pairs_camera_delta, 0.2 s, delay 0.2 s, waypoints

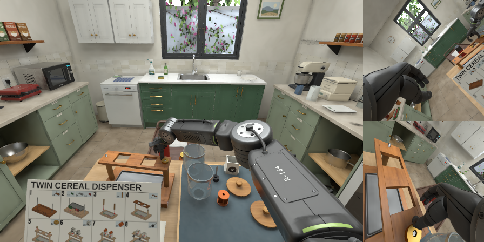R -100 151 754, -2 89 46, -49 -41 77, 39, tips 15 15 104, 20 66 105, 5 66 105, -8 34 55, -18 33 50. L -532 92 286, -7 65 75, -7 75 -66, 16, tips 13 -25 105, 20 -53 105, 5 -54 106, -8 -34 55, -18 -33 50. Base. Head -28 27. Camera 670, 0 -89 -46

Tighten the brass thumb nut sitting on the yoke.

R: position x=+4 y=+6 z=+1 rotation rx=+0.0 ry=+0.0 rz=-0.8 grip=+12 thumb thumb_x=-5 thumb_y=-12 thumb_z=-2 index index_x=+0 index_y=+0 index_z=+0 middle middle_x=+0 middle_y=+0 middle_z=+0 ring ring_x=+0 ring_y=+0 ring_z=+0 little little_x=+1 little_y=+0 little_z=-1 | L: position x=+1 y=+0 z=-1 rotation rx=+0.0 ry=+0.0 rz=+0.1 grip=+1 thumb thumb_x=+0 thumb_y=+0 thumb_z=+0 index index_x=+0 index_y=+0 index_z=+0 middle middle_x=+0 middle_y=+0 middle_z=+0 ring ring_x=+0 ring_y=+0 ring_z=+0 little little_x=+0 little_y=+1 little_z=-1 | base forward=+0 left=+0 turn_left=+0.0 | head pan=+0.2 tilt=+0.2
